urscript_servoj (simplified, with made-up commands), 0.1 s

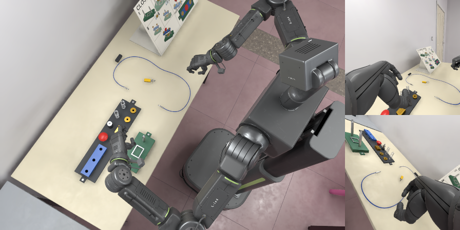R joints 91 48 -110 133 43 -54 73, 413 -63 130, -5 10 -99, 86 51 1, 8, tips 14 24 90, 15 51 91, 5 37 63, -8 34 56, -18 32 50. L joints -17 63 31 104 120 -64 -15, 432 365 245, 5 -68 -73, -90 29 -33, 15, tips 14 -20 90, 14 -58 91, 6 -36 62, -8 -34 56, -18 -33 50. Torso joints 726. Base. Camera 184 562 1292, 15 -32 -94, -79 -60 8
right: servoj([1.5956, 0.8330, -1.9154, 2.3167, 0.7553, -0.9341, 1.2779])
right: rq_move(231)
right: set_thumb([0.014, 0.024, 0.090])
right: set_index([0.015, 0.051, 0.091])
right: set_middle([0.005, 0.037, 0.063])
right: set_ring([-0.008, 0.034, 0.056])
right: set_little([-0.018, 0.032, 0.050])
left: servoj([-0.2934, 1.1036, 0.5493, 1.8207, 2.1008, -1.1201, -0.2699])
left: rq_move(208)
left: set_thumb([0.014, -0.020, 0.090])
left: set_index([0.014, -0.058, 0.091])
left: set_middle([0.006, -0.036, 0.062])
left: set_ring([-0.008, -0.034, 0.056])
left: set_little([-0.018, -0.033, 0.050])
set_torso([0.726])
set_base([0.000, 0.000, 0.0000])

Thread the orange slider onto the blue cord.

right: servoj([1.5155, 0.7120, -1.9426, 2.2826, 0.6141, -1.0198, 1.3318])
right: rq_move(237)
right: set_thumb([0.014, 0.024, 0.091])
right: set_index([0.015, 0.053, 0.092])
right: set_middle([0.005, 0.037, 0.061])
right: set_ring([-0.009, 0.034, 0.056])
right: set_little([-0.018, 0.033, 0.050])
left: servoj([-0.3345, 1.1790, 0.5443, 1.6740, 2.1049, -1.2668, -0.5986])
left: rq_move(209)
left: set_ring([-0.008, -0.034, 0.055])
set_torso([0.723])
